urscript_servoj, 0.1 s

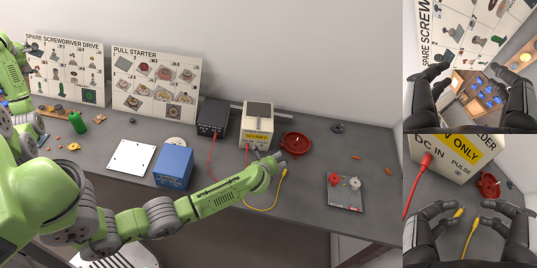R joints 29 4 57 38 51 -67 17, 701 -413 59, 79 8 -61, 53 -61 59, 35, tips 18 -26 131, 18 25 130, -18 25 130, -18 -25 130. L joints 57 11 46 92 124 146 119, 384 637 246, 38 49 -79, -49 -62 -62, 75, tips 18 46 147, 18 -45 147, -18 -46 147, -18 45 147. Torso joints 636. Base. Camera 80 -572 981, 48 39 -79, 62 -79 -2
servoj([0.5117, 0.0696, 0.9954, 0.6559, 0.8984, -1.1638, 0.2884]) # right
rq_move(184) # right
set_thumb([0.018, -0.026, 0.131]) # right
set_index([0.018, 0.025, 0.130]) # right
set_middle([-0.018, 0.025, 0.130]) # right
set_ring([-0.018, -0.025, 0.130]) # right
servoj([0.9908, 0.1997, 0.8089, 1.6105, 2.1695, 2.5502, 2.0704]) # left
rq_move(103) # left
set_thumb([0.018, 0.046, 0.147]) # left
set_index([0.018, -0.045, 0.147]) # left
set_middle([-0.018, -0.046, 0.147]) # left
set_ring([-0.018, 0.045, 0.147]) # left
set_torso([0.636])
set_base([0.000, 0.000, 0.0000])

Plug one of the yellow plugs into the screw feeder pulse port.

servoj([0.5156, -0.0399, 1.0255, 0.6669, 0.9358, -0.9533, 0.5993]) # right
set_thumb([0.018, -0.025, 0.131]) # right
rq_move(101) # left
set_index([0.018, -0.046, 0.147]) # left
set_ring([-0.018, 0.046, 0.147]) # left
set_base([0.000, 0.000, -0.0001])
